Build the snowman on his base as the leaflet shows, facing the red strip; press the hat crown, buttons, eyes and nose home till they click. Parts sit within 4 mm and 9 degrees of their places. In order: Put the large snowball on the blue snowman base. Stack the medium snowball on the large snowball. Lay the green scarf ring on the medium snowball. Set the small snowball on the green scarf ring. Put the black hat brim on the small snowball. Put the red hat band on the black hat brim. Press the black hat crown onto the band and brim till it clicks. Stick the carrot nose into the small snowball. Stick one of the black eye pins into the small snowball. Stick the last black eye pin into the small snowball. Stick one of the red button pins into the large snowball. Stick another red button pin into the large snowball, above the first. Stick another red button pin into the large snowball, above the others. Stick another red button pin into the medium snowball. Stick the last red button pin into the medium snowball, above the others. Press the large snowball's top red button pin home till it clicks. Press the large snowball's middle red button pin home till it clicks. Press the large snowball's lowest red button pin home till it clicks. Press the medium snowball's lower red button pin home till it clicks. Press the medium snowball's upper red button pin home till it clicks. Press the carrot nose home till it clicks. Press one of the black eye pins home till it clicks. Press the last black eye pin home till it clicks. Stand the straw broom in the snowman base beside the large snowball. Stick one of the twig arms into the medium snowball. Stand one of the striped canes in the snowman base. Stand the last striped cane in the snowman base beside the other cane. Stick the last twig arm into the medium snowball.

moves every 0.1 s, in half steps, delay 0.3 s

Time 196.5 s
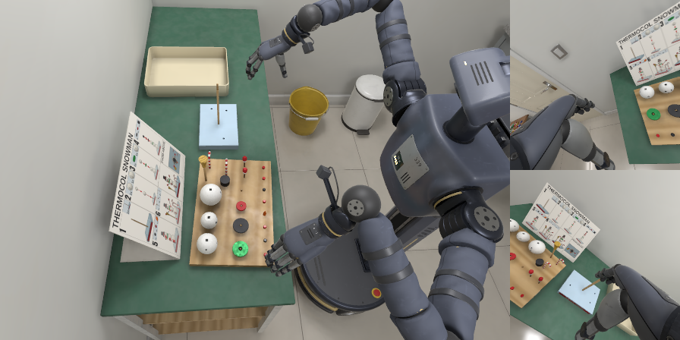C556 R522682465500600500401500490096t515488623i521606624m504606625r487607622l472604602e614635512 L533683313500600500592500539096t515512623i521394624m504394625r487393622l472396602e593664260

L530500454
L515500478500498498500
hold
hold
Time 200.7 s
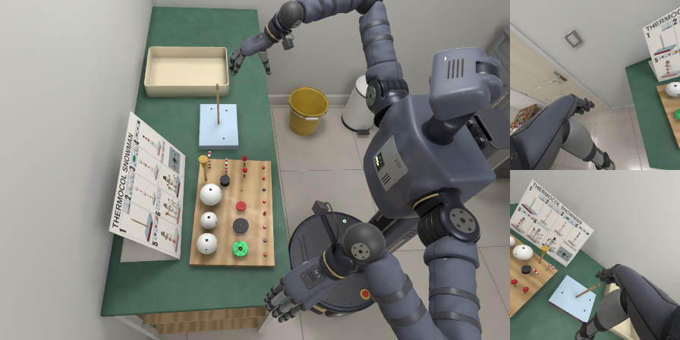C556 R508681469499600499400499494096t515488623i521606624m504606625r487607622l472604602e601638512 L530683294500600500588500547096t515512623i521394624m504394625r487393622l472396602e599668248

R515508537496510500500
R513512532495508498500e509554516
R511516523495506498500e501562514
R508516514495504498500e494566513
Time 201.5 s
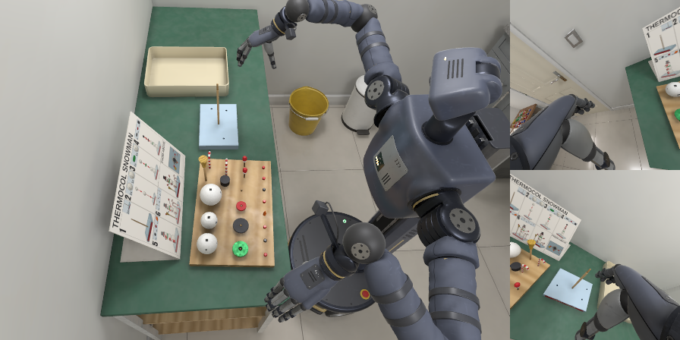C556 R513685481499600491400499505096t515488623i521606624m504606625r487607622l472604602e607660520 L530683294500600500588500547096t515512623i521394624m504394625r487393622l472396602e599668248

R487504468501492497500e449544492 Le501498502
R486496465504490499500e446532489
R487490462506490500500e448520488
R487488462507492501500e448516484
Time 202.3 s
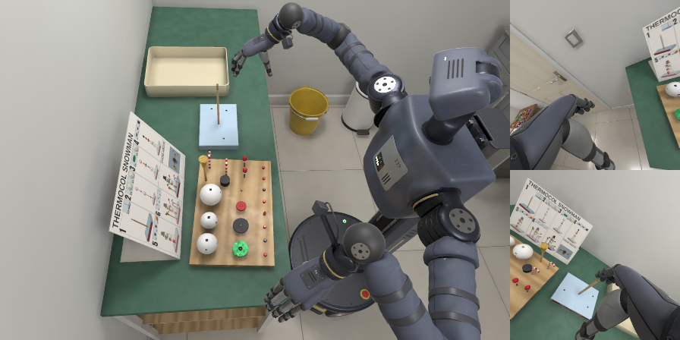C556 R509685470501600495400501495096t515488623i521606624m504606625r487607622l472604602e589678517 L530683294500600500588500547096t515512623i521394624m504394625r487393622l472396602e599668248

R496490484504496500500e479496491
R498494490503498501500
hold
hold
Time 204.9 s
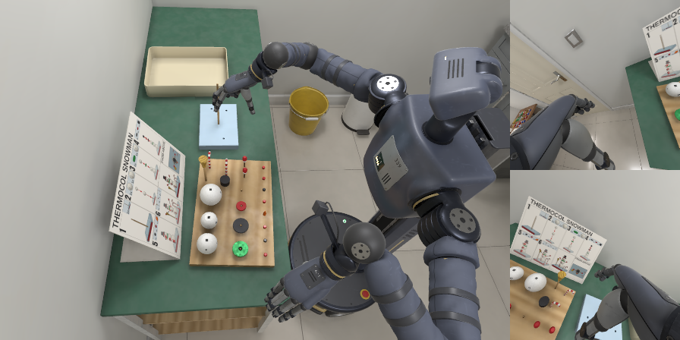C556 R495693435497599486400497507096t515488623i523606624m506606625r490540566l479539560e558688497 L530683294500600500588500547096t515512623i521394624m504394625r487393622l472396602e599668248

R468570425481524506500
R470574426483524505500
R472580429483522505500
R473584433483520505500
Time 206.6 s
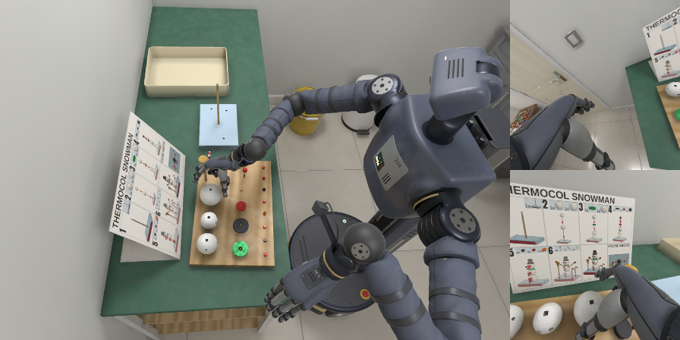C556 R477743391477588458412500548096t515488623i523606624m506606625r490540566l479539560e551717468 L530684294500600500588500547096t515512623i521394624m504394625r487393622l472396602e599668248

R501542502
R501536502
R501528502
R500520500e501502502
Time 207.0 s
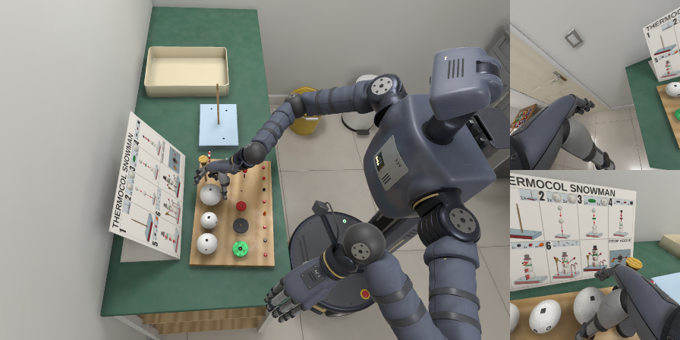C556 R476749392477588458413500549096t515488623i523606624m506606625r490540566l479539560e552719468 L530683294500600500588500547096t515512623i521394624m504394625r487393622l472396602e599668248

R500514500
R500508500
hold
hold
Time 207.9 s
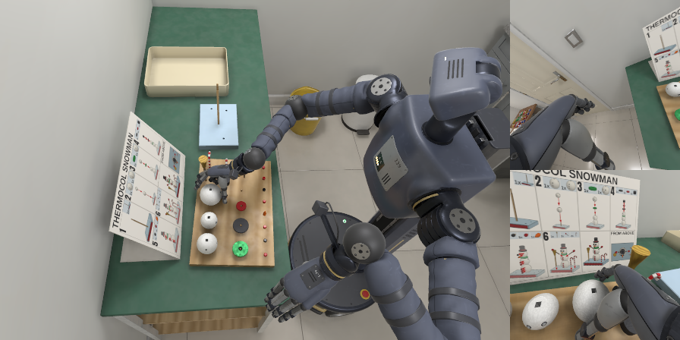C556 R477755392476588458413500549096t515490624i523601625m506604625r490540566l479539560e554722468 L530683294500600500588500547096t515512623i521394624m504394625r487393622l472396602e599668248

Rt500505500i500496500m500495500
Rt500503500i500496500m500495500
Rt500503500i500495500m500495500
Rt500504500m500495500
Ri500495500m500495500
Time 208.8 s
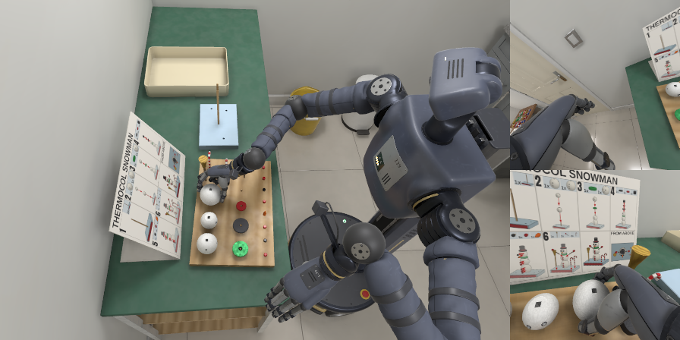C556 R477755392477588458413500549074t515501625i524589625m506591625r490540566l479539560e554722468 L530683294500600500588500547096t515512623i521394624m504394625r487393622l472396602e599668248

Rt500512500i499492500m500496499r500500497l500500498
Rt500517500i499491500m500494499
Rt500515500m500492499r500500497l501500497
Ri500492500m500492499r500500497
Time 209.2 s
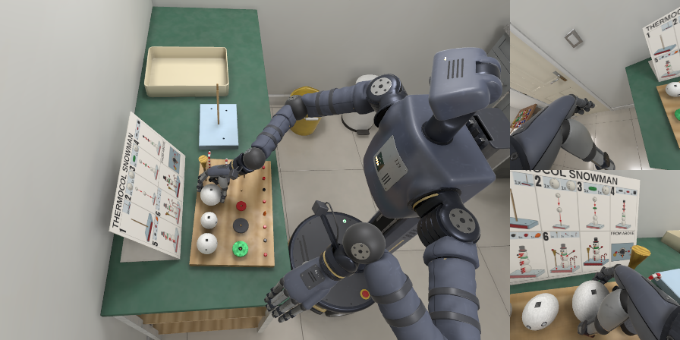C556 R477755392476588458413500549074t515499625i524588625m506587625r490540566l479539560e554722468 L530683294500600500588500547096t515512623i521394624m504394625r487393622l472396602e599668248

Rt501514500r500500497l501501497
Rr500500497
hold
R501496502r500501497l500500498
R501484502
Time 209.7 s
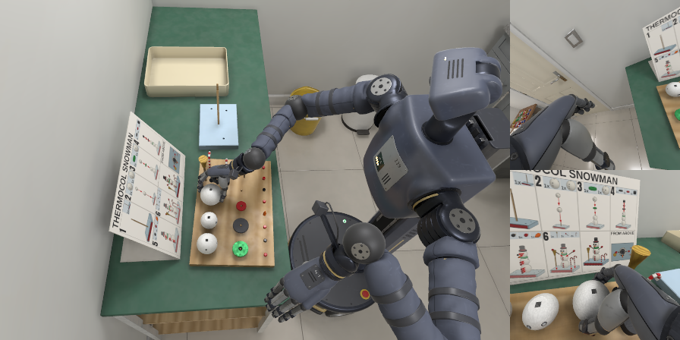C556 R477755392477588458413500549069t515502624i524586625m506587625r490540561l479540555e554722468 L530683294500600500588500547096t515512623i521394624m504394625r487393622l472396602e599668248

R500470500
R506458500r500501498l500501498
R514448503
R525430509
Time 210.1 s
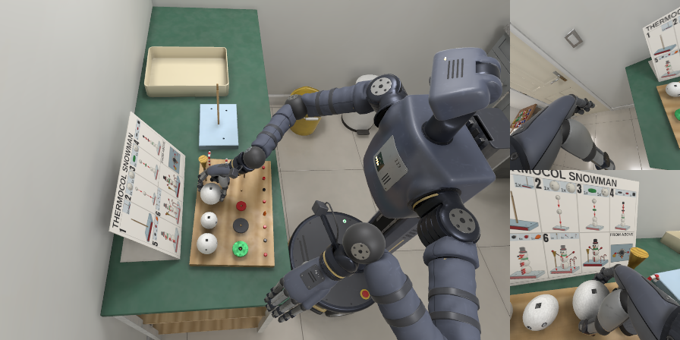C556 R477753392476588458413500549069t515502624i524586625m506587625r490541558l479540553e554721468 L530684294500600500588500547096t515512623i521394624m504394625r487393622l472396602e599668248

R532412515r499501499l500501499e490468523
R534404525e491462532
R533404534499498498500e493460535
R531406546e498460539
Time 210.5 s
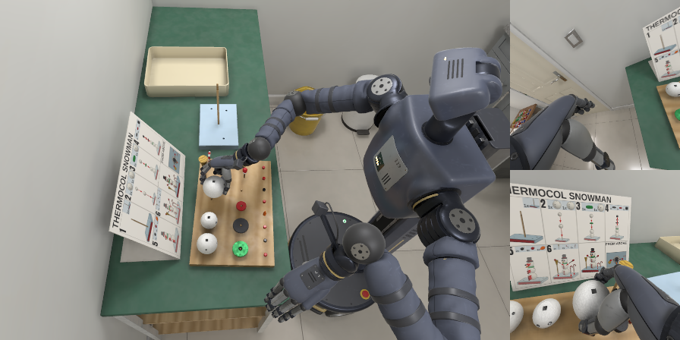C556 R480740393476587458413500549069t515502624i524586625m506587625r490541557l479541551e552718470 L530684294500600500588500547096t515512623i521394624m504394625r487393622l472396602e599668248

R528408554500498500500e503458544
R524412561500496500500
R521418569
R517422575
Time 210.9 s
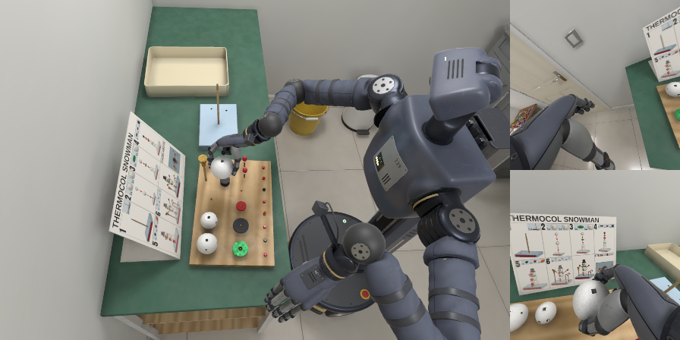C556 R487720401477587457412500548069t515502624i524586625m506587625r490542556l478542551e551710477 L530683294500600500588500547096t515512623i521394624m504394625r487393622l472396602e599668248

R513428581502498499500
R509434587502496499500
R506438590
R503444594e546460557
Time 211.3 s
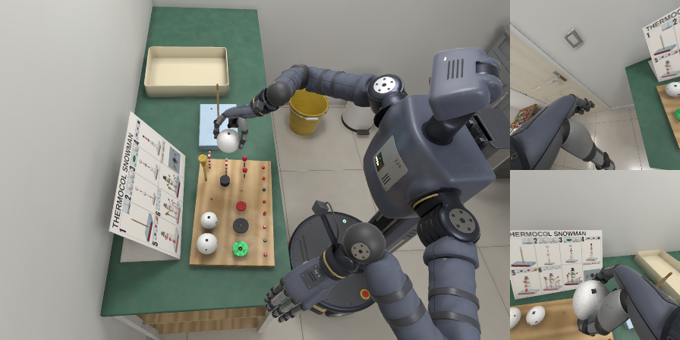C556 R491703416477587457412500547069t515502624i524586625m506587625r490542556l478542551e554702488 L530683294500600500588500547096t515512623i521394624m504394625r487393622l472396602e599668248

R500450597499498498500
R495458601
R491466602500498500500
R488476604
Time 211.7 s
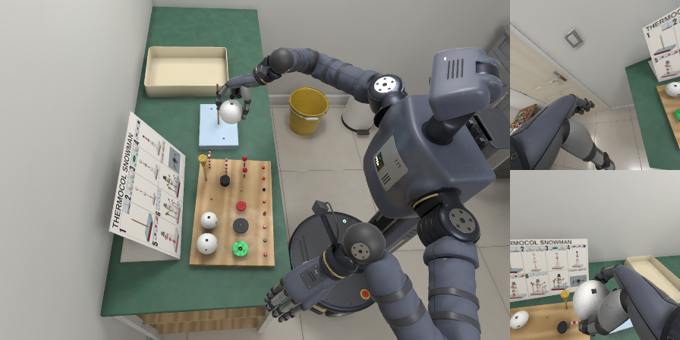C556 R493690435478588457411500545069t515502624i524586625m506587625r490542556l478542551e562693500 L530683294500600500588500547096t515512623i521394624m504394625r487393622l472396602e599668248

R482484606500498500500
R475496605500498500500
R469510601
R463534586
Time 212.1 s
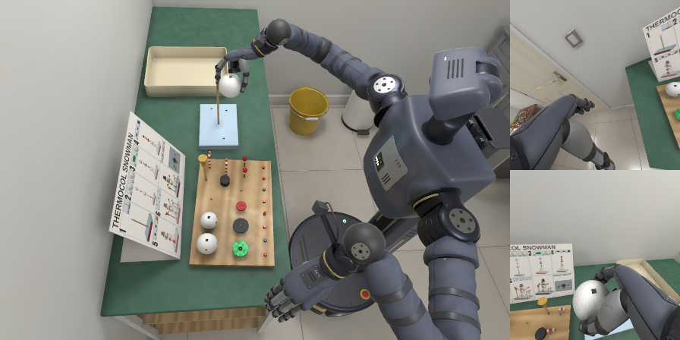C556 R491684457479588457410500544069t515502624i524586625m506587625r490542556l478542551e574688509 L530683294500600500588500547096t515512623i521394624m504394625r487393622l472396602e599668248

R458550566
R464550540
R474540517
R488522503
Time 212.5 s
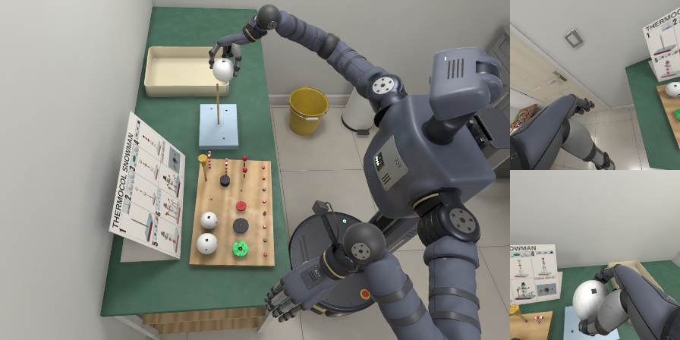C556 R484688477480588456410501543069t515502624i524586625m506587625r490542556l478542551e581686513 L530683294500600500588500547096t515512623i521394624m504394625r487393622l472396602e599668248

hold
hold
R500500500
hold
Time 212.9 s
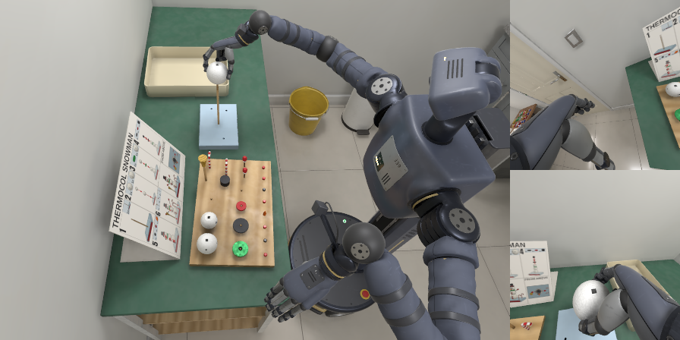C556 R479695481480588456410501543069t515502624i524586625m506587625r490542556l478542551e581688512 L530684294500600500588500547096t515512623i521394624m504394625r487393622l472396602e599668248

Rt502514501i499492500m500493500r500501500
hold
hold
R499506498500498500500
R497512499
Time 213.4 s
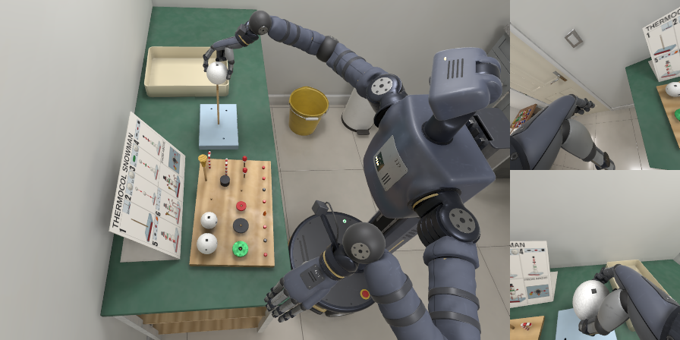C556 R479695481480588456410500543069t515502624i524586626m506587625r490542556l478542551e581688512 L530683294500600500588500547096t515512623i521394624m504394625r487393622l472396602e599668248

R497516499500498500500
R498514501500498500500t500515500
R500512500
R500510500
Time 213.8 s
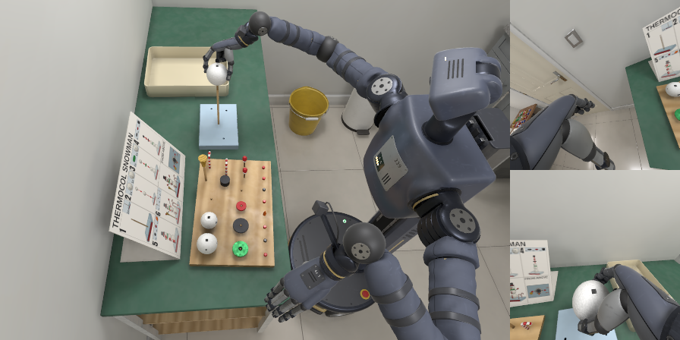C556 R479696481480588456409500542069t516502625i524586626m506586625r490543556l478542551e581689512 L530683294500600500588500547096t515512623i521394624m504394625r487393622l472396602e599668248

R500508500
hold
hold
hold
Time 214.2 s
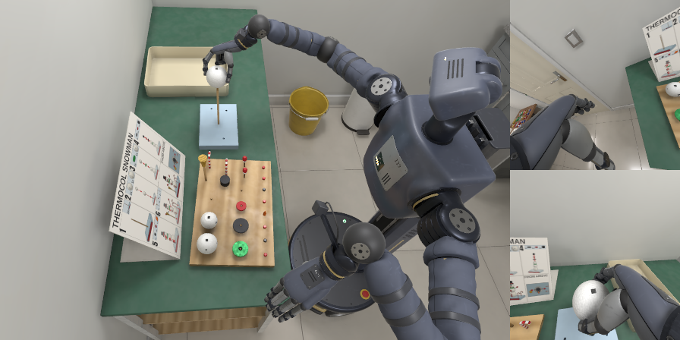C556 R478699481480588456409500541069t516502625i524586626m506587625r490543556l478542551e582689513 L530683294500600500588500547096t515512623i521394624m504394625r487393622l472396602e599668248

R502514499
R502528499e513498506
R500530500e513498506
R500524500
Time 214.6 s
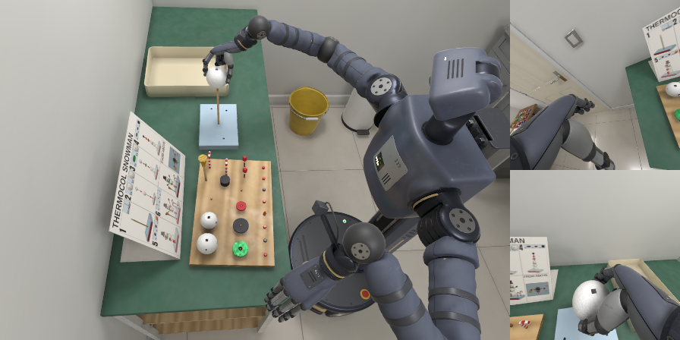C556 R478700481480588456409500541069t516502625i524586626m506587625r490543556l478542551e582689513 L530683294500600500588500547096t515512623i521394624m504394625r487393622l472396602e599668248

R499520498
R499516498
R500510500
R502504499
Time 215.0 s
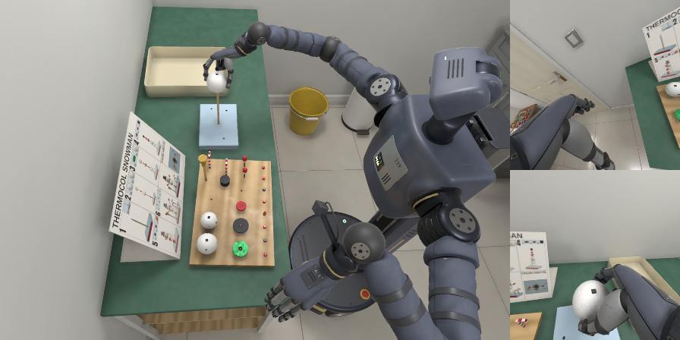C556 R478706481480588456409500541069t516502625i524586626m506587625r490543556l478542551e584689514 L530683294500600500588500547096t515512623i521394624m504394625r487393622l472396602e599668248

hold
hold
R500520500
R500540500
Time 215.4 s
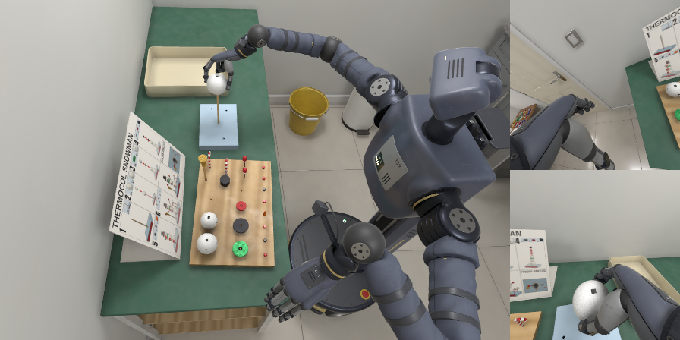C556 R478707481480588456409500541069t515502625i524586626m506587625r490543556l478542551e584690514 L530683294500600500588500547096t515512623i521394624m504394625r487393622l472396602e599668248

R500556500
R499564498
R501568497
R501566497
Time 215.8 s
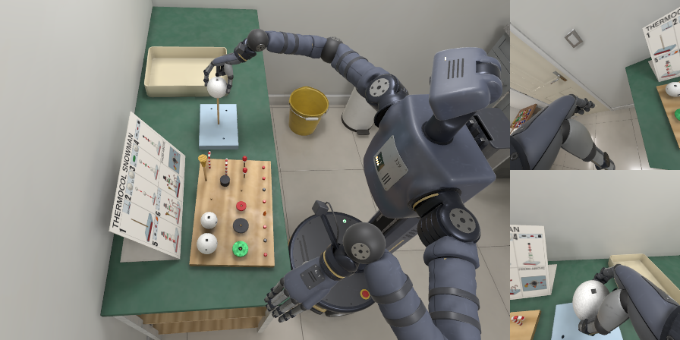C556 R478713481480588456409500541069t515502625i524586626m506587625r490543556l478542551e585690514 L530683294500600500588500547096t515512623i521394624m504394625r487393622l472396602e599668248

R502566499
R499566498
R499566498
R501566497
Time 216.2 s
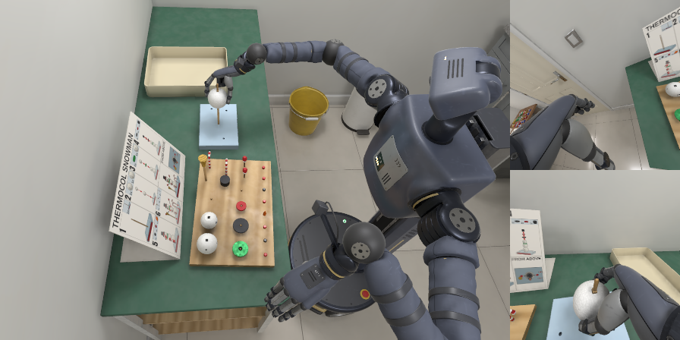C556 R478727481480588456409500541069t515502625i524586626m506587626r490543556l478542551e588693514 L530683294500600500588500547096t515512623i521394624m504394625r487393622l472396602e599668248

R502568499
R501564497
R499554498
R499540498
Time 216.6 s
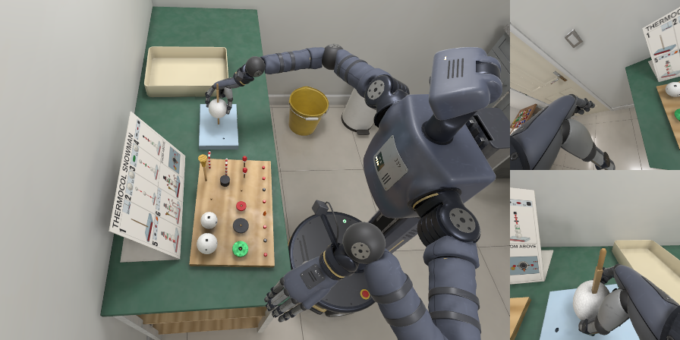C556 R478739481480588456409500541069t515502625i524586626m506587626r490543556l478542551e588697513 L530683294500600500588500547096t515512623i521394624m504394625r487393622l472396602e599668248

R501528497
R502518499
hold
R499502498
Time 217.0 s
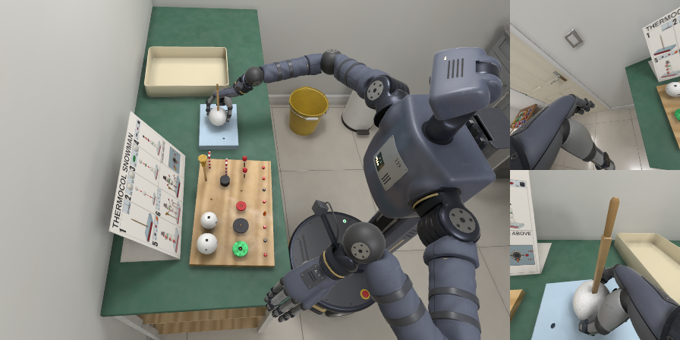C556 R478752481480588456409500541069t515502625i524586626m506587626r490543556l478542551e588702511 L530683294500600500588500547096t515512623i521394624m504394625r487393622l472396602e599668248

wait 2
Rt500507501i500496500m500496500
Rt499500500i500499500m500499500
Rt500499500i500502500m500502500
Rt500498500i500503500m500503500
Rt501497500i500504500m500504500
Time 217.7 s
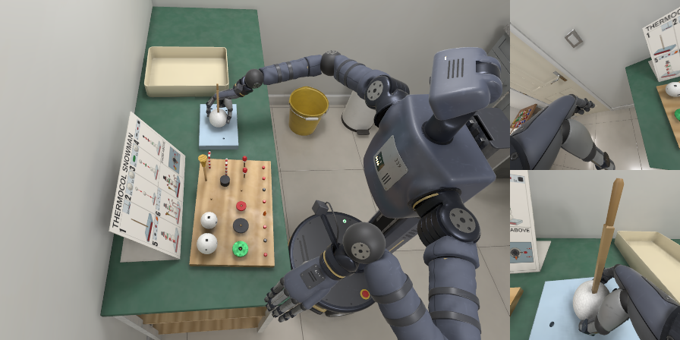C556 R478753481480588456409500542070t515502625i524586626m506587626r490543556l478542551e588703511 L530683294500600500588500547096t515512623i521394624m504394625r487393622l472396602e599668248

Rt501493500i500510500m500510500r500499502l500499501
Rt500491499i500512500m500512500r500500504l501497503
Rt500495500r500499504l501498505
Ri500504500r500497504
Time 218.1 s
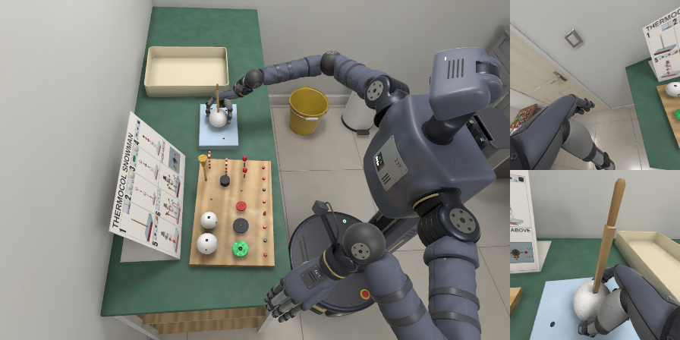C556 R478753480480588456409500541078t515498625i524590626m506591626r490543556l478542551e588703511 L530683294500600500588500547096t515512623i521394624m504394625r487393622l472396602e599668248

Rr500498504l500500502
Rr500498503l500500503
Rr500500502
Rr500500502l500500503
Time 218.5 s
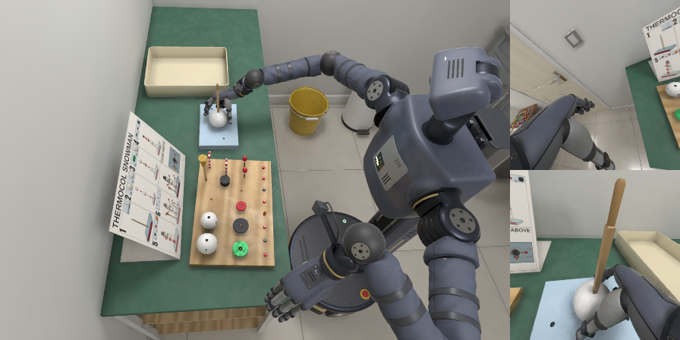C556 R478754480480588456409500541096t515492624i524602626m506602626r490540561l479539555e588703511 L530683294500600500588500547096t515512623i521394624m504394625r487393622l472396602e599668248

hold
Rr500500502
R502490506
R507472512
R506450521t500499500i500501500m500501500
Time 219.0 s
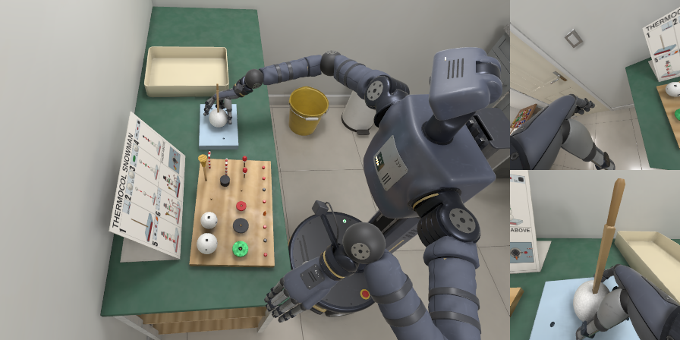C556 R478753481480588456409500541095t515492624i524602626m506602626r490540565l478539559e588703511 L530683294500600500588500547096t515512623i521394624m504394625r487393622l472396602e599668248

R501432523
R495414519500498500500t500499500
R489402511500496500500
R487394499500494500500e481474501
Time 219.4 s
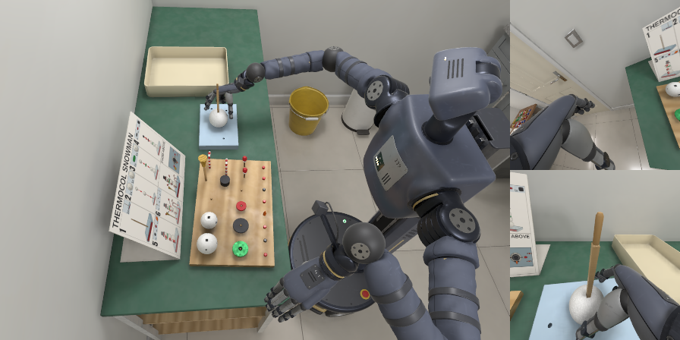C556 R479746484480588456409500542096t515491624i524602626m506602626r490540566l478539559e590700513 L530683294500600500588500547096t515512623i521394624m504394625r487393622l472396602e599668248

R485394484499492498500e472484494
R485398467499490498500e462494487
R484406450500488500500e454498482
R483414436500488500500
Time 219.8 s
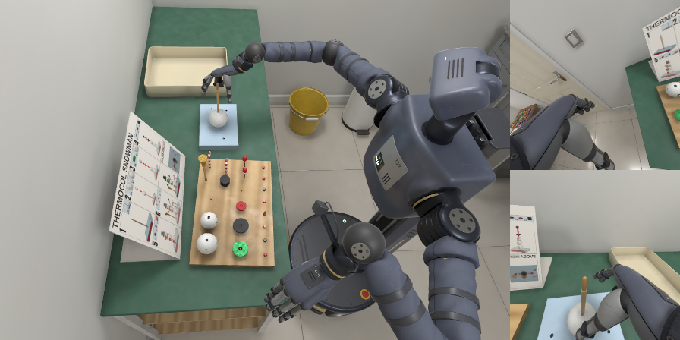C556 R477725485482588456408500539096t515491624i524602626m506603626r490540566l478539559e588693514 L530683294500600500588500547096t515512623i521394624m504394625r487393622l472396602e599668248

R483422425500488500500
R484432416500488500500
R485442409500488500500
R485452403500488500500
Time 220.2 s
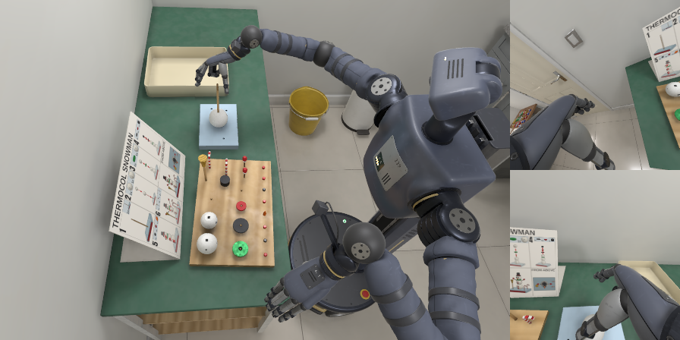C556 R474706474486588454405501531096t515491624i524602626m506603626r490540566l478539559e578692510 L530683294500600500588500547096t515512623i521394624m504394625r487393622l472396602e599668248

R485458398498486501500
R487466397498486501500
R488472395500486500500
R490478394500486500500
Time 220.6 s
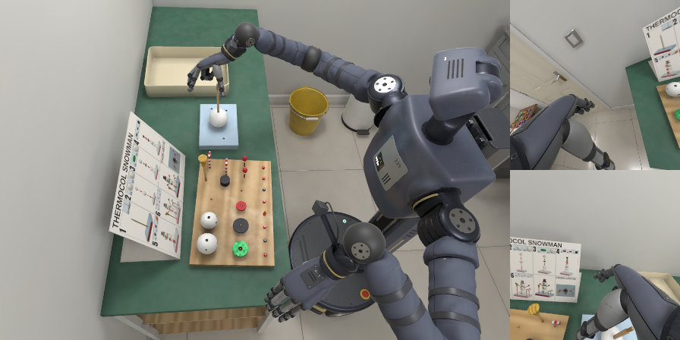C556 R471694454490588453403501522096t515491624i524602626m506603626r490540566l478539559e565692502 L530683294500600500588500547096t515512623i521394624m504394625r487393622l472396602e599668248

R491484392500486500500
R491492392501486502500
R491498392500486500500e460494443
R493504391500486500500e464494441
